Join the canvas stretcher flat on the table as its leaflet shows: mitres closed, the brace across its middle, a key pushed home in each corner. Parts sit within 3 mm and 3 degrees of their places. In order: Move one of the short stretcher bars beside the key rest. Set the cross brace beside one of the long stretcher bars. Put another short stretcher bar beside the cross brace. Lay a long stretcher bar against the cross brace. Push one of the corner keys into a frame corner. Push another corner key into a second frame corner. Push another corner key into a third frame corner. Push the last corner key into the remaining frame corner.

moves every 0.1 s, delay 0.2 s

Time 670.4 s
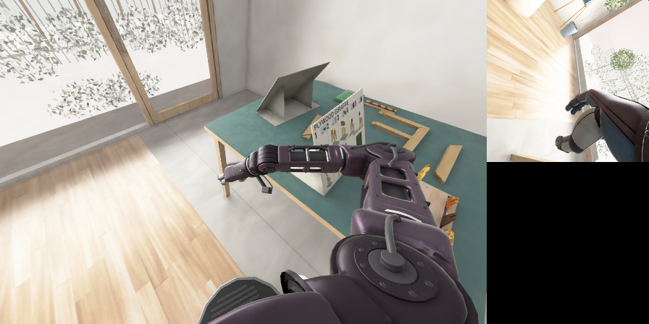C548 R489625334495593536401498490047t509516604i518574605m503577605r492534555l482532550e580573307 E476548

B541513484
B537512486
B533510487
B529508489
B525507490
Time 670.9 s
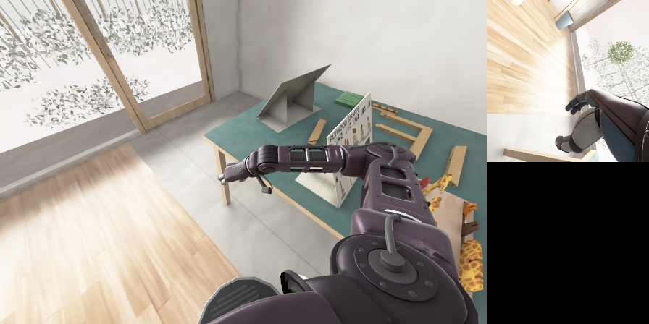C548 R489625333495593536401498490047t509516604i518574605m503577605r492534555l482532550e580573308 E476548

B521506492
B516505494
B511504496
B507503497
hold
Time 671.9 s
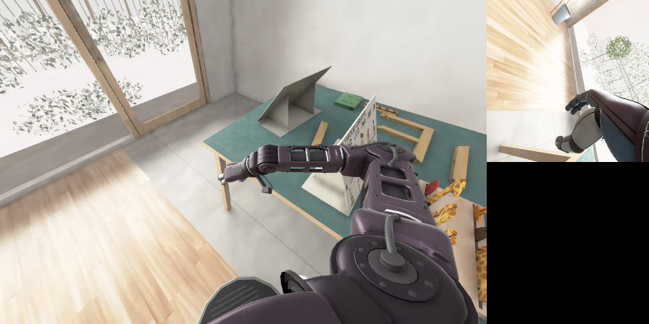C548 R489625334495593536401498490047t509516604i518574605m503577605r492534555l482532550e578573309 E476548

B505502498
B506502497
B507502497
B508502497
B508502497
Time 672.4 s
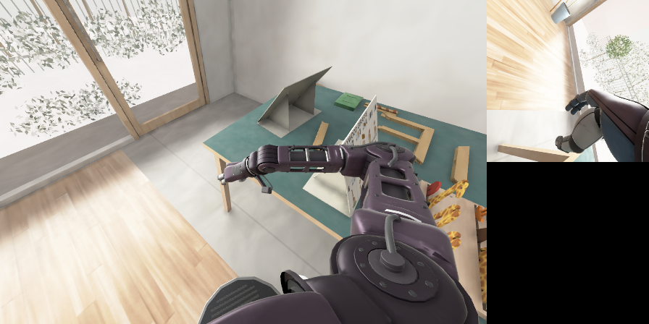C548 R489625334495593536401498490047t509516604i518574605m503577605r492534555l482532550e578573309 E476548

B509503497
B509503497
B510503496
B510503496
B510503496
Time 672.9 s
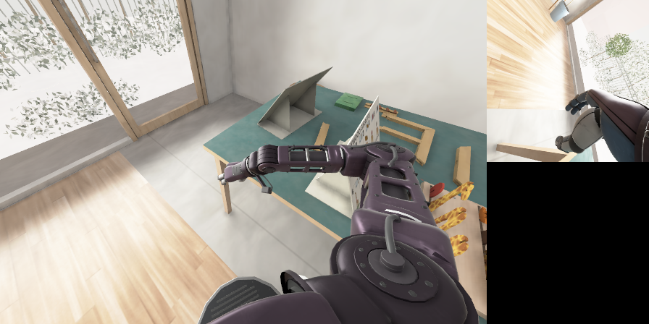C548 R489625334495593536401498490047t509516604i518574605m503577605r492534555l482532550e579573309 E476548

B510503496
B510503496
B510503496
B510503496
B510503496
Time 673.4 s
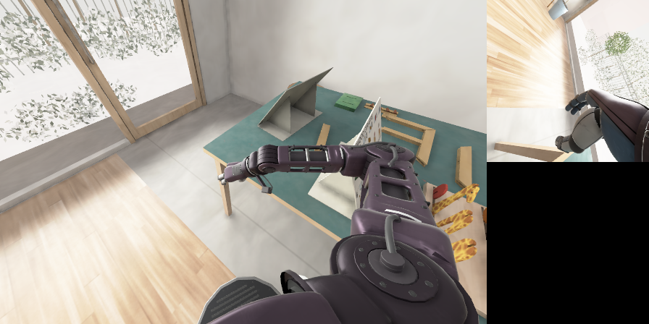C548 R489625334495593536401498490047t509516604i518574605m503577605r492534555l482532550e579573309 E476548

B509503497
B509503497
B508503497
B508503497
B507502497
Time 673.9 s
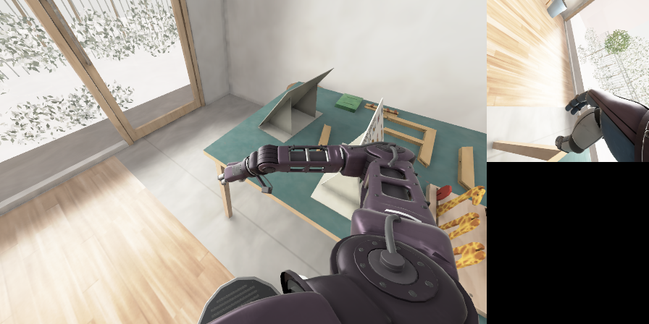C548 R489625334495593536401498490047t509516604i518574605m503577605r492534555l482532550e578573309 E476548

B506502497
B505501498
B504501499
B503501499
B502501499
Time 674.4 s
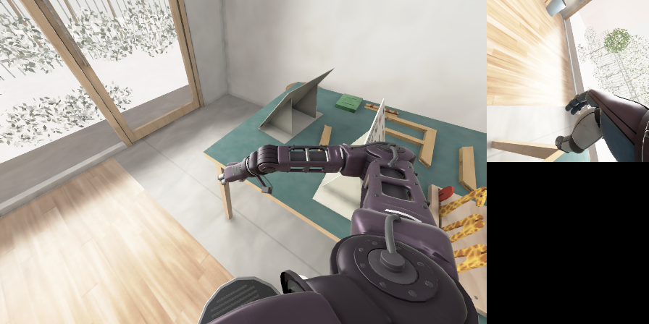C548 R489625334495593536401498490047t509516604i518574605m503577605r492534555l482532550e578573309 E476548

hold
B501500500
hold
hold
B501500499
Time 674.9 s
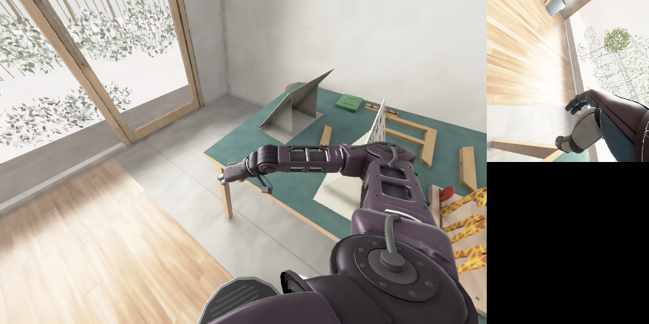C548 R489625334495593536401498490047t509516604i518574605m503577605r492534555l482532550e578573309 E476548

B502501499
hold
B502501499
hold
B503501499
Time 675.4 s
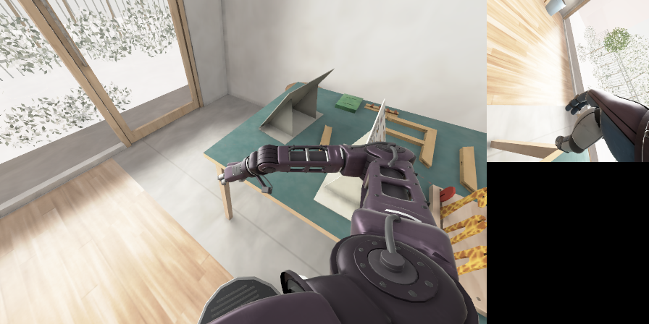C548 R489625333495593536401498490047t509516604i518574605m503577605r492534555l482532550e578573309 E476548

B503501499
B503501499
B503501499
B504501498
B504501498
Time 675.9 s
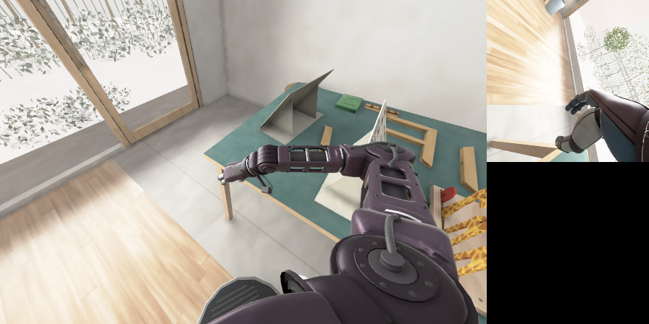C548 R489625334495593536401498490047t509516604i518574605m503577605r492534555l482532550e578573309 E476548

B504501499
B505501499
B505502498
B505502498
B505502498
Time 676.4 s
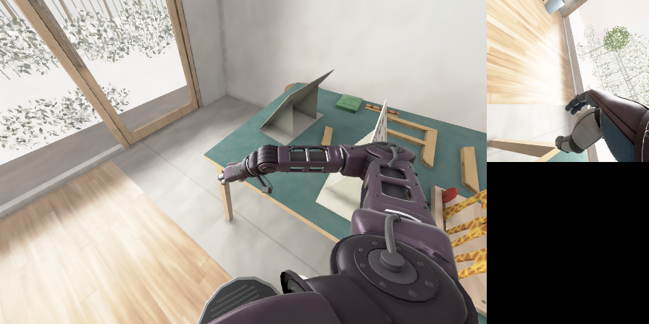C548 R489625334495593536401498490047t509516604i518574605m503577605r492534555l482532550e578573309 E476548

B505501498
B505501498
B505502498
B505502498
B505502498
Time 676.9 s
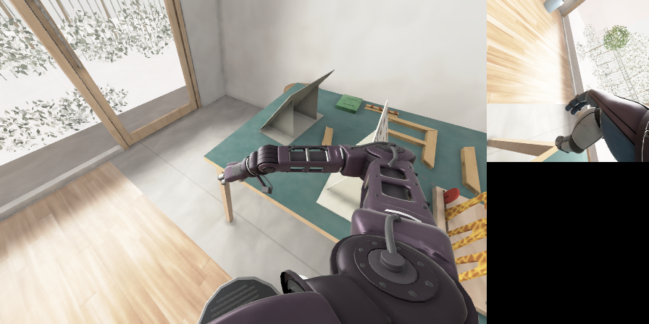C548 R489625334495593536401498490047t509516604i518574605m503577605r492534555l482532550e578573309 E476548

B505501498
B505501498
B505502498
B505502498
B505502498
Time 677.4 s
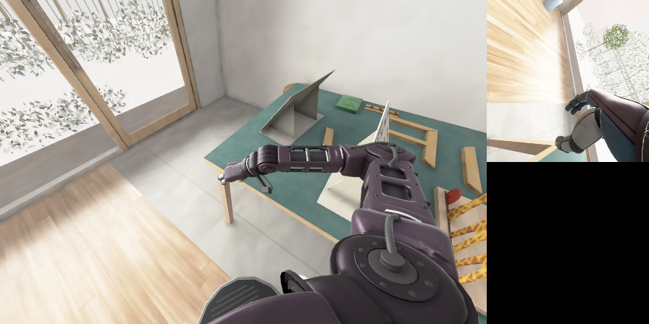C548 R489625334495593536401498490047t509516604i518574605m503577605r492534555l482532550e578573309 E476548

B505501498
B505501498
B505501499
B504502499
B504502498
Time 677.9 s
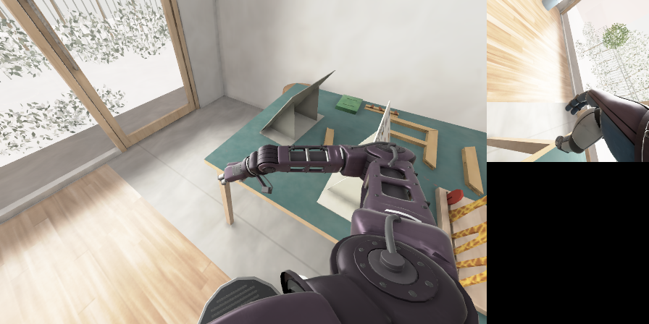C548 R489625334495593536401498490047t509516604i518574605m503577605r492534555l482532550e578573309 E476548

B504501498
B504501499
B503501499
B503501499
B503501499
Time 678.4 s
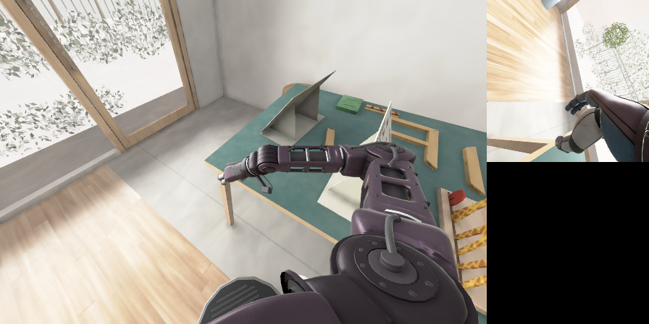C548 R489625334495593536401498490047t509516604i518574605m503577605r492534555l482532550e578573309 E476548

B503501499
hold
B502500499
hold
B501500499
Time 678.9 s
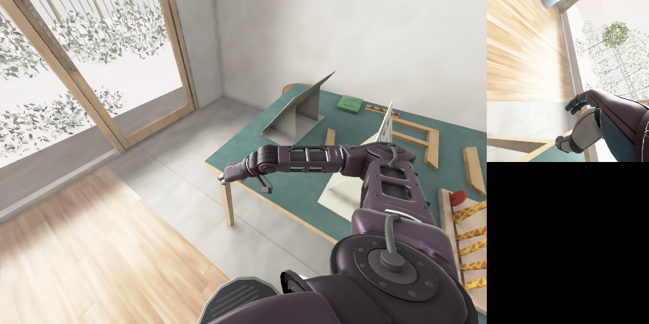C548 R489625334495593536401498490047t509516604i518574605m503577605r492534555l482532550e578573309 E476548

B501501500
hold
hold
B501500499
B502500499
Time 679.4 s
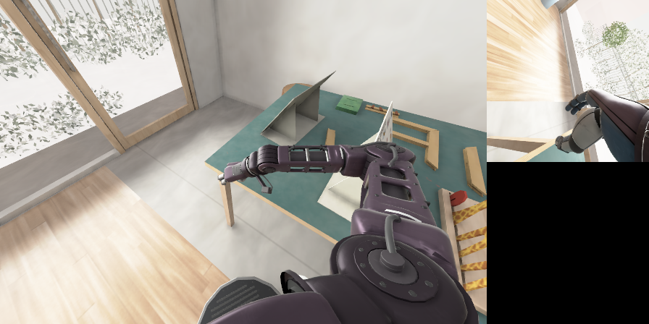C548 R489625334495593536401498490047t509516604i518574605m503577605r492534555l482532550e578573309 E476548

B504501498
B506502498
B507502497
B507502497
B508503497
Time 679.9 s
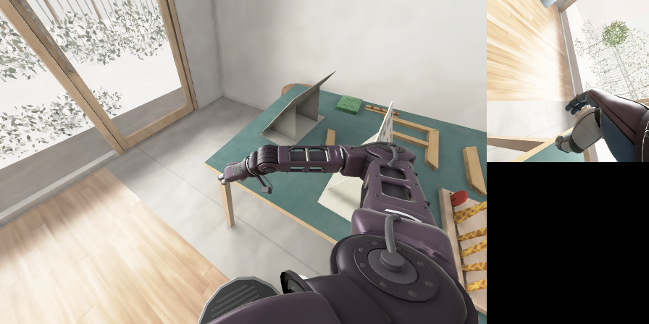C548 R489625334495593536401498490047t509516604i518574605m503577605r492534555l482532550e578573309 E476548

B509503497
B510503496
B510503496
B510503496
B509503497
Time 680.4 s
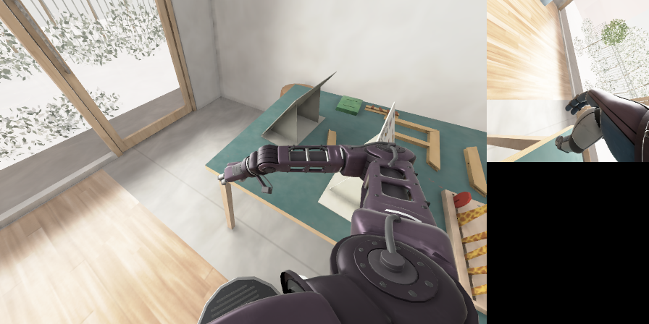C548 R489625334495593536401498490047t509516604i518574605m503577605r492534555l482532550e579573309 E476548

B509503497
B508503497
B507502497
B506502497
B505501498
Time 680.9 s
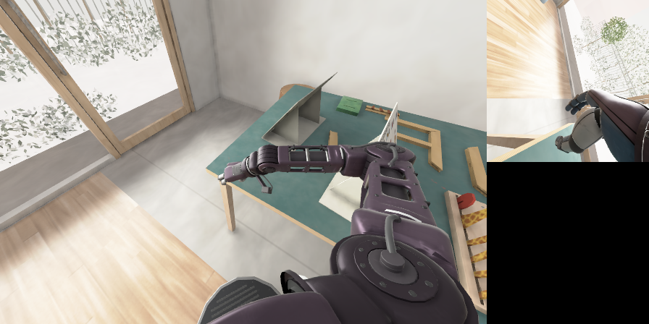C548 R489625334495593536401498490047t509516604i518574605m503577605r492534555l482532550e579573309 E476548

B504501499
hold
hold
B501500499
B503501499
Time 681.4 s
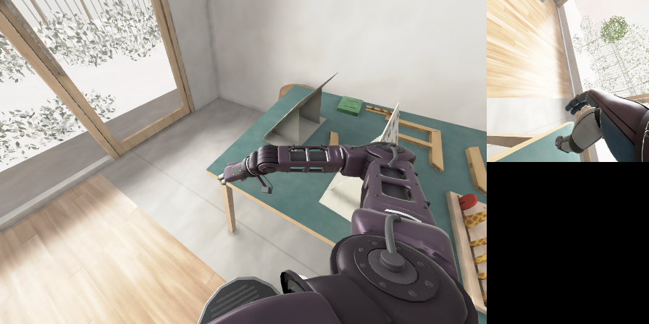C548 R489625334495593536401498490047t509516604i518574605m503577605r492534555l482532550e578573309 E476548

B504502498
B505502498
B507502498
B508502497
B509502496
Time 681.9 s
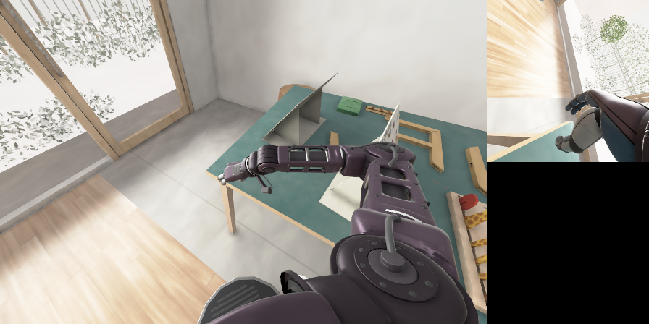C548 R489625334495593536401498490047t509516604i518574605m503577605r492534555l482532550e579573309 E476548

B509503496
B509503497
B510503497
B510503496
B509503496
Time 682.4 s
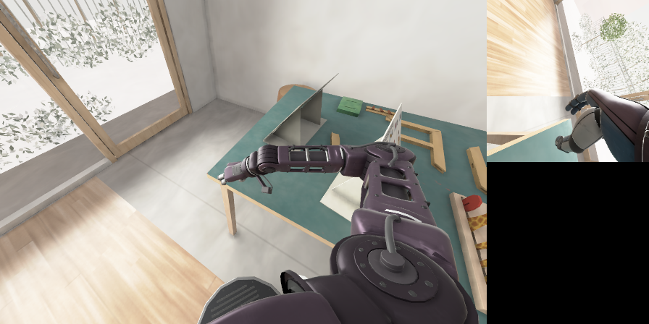C548 R489625334495593536401498490047t509516604i518574605m503577605r492534555l482532550e579573309 E476548

B509503497
B508503497
B507502497
B506502498
B505501498
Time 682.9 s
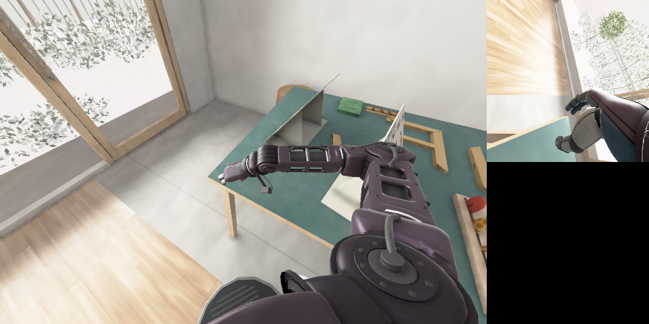C548 R489625334495593536401498490047t509516604i518574605m503577605r492534555l482532550e579573309 E476548

B503501498
B502501499
hold
B501500500
B502500499
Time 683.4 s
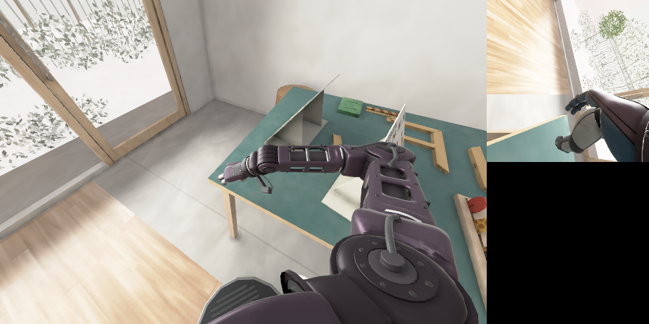C548 R489625334495593536401498490047t509516604i518574605m503577605r492534555l482532550e578573309 E476548

B504501498
B506502498
B507502498
B508502497
B508503497
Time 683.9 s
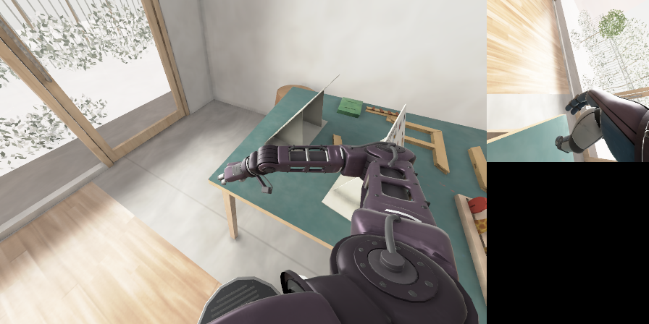C548 R489625334495593536401498490047t509516604i518574605m503577605r492534555l482532550e578573309 E476548

B509503496
B510503496
B510503496
B510503497
B510503497
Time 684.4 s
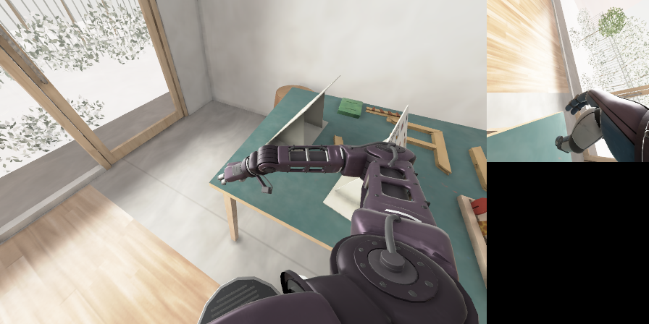C548 R489625334495593536401498490047t509516604i518574605m503577605r492534555l482532550e579573309 E476548

B509503496
B508503496
B507502497
B507502498
B506502498
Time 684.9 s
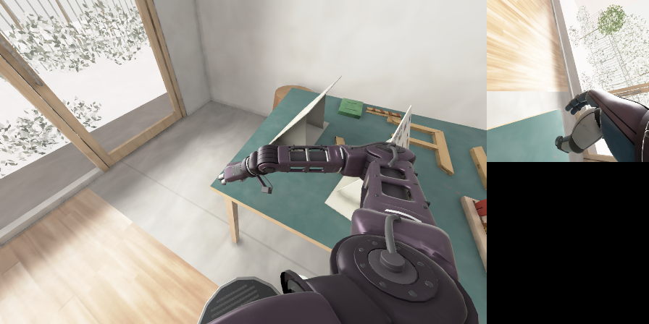C548 R489625334495593536401498490047t509516604i518574605m503577605r492534555l482532550e579573309 E476548

B504502498
hold
B502500500
B508502497
B520506492
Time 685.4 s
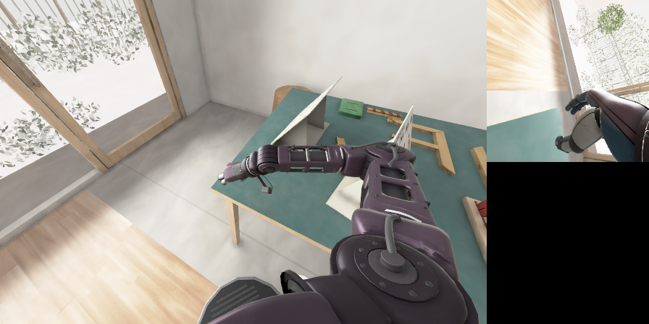C548 R489625334495593536401498490047t509516604i518574605m503577605r492534555l482532550e579573309 E476548

B535511487
B545513483
B547514482
B541513484
B530509488
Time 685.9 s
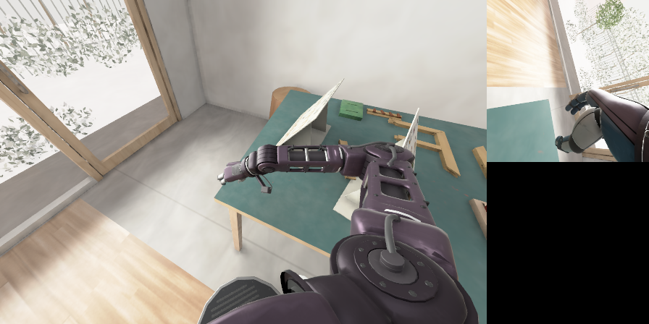C548 R489625334495593536401498490047t509516604i518574605m503577605r492534555l482532550e579573308 E476548

B514504494
hold
hold
hold
hold
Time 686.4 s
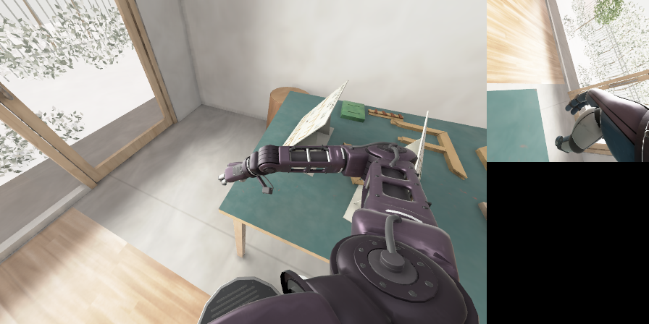C548 R490625333495593536401498490047t509516604i518574605m503577605r492534555l482532550e579573309 E476548

hold
hold
hold
hold
R499498499
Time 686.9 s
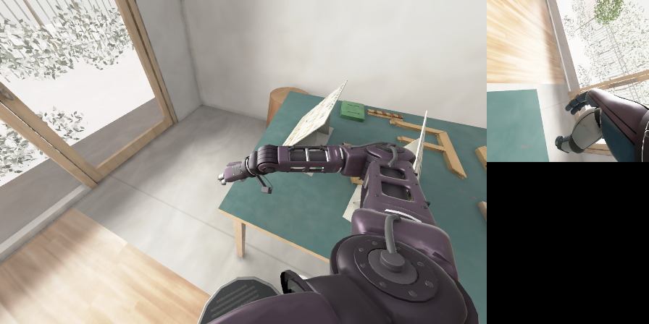C548 R489625334495593536401498490047t509516604i518574605m503577605r492534555l482532550e578573309 E476548

R499494499e500494500
R499488499e501488500
R500483499e501483499
R499478499e501479499
R499474499e501475500
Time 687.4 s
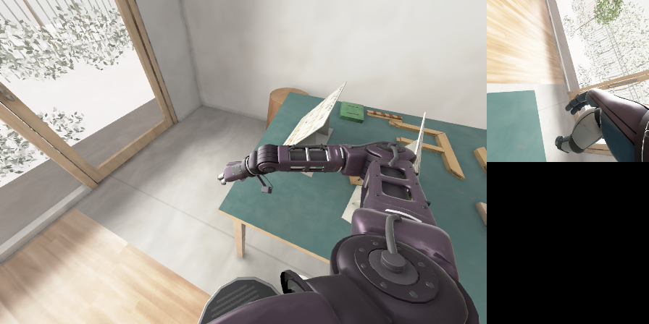C548 R489624333495593536401498490047t509516604i518574605m503577605r492534555l482532550e578574309 E476548

R499474499e501476500
R500475500e501477500
R500477500e501479499
R499478499e500478499
R499478499e500477500
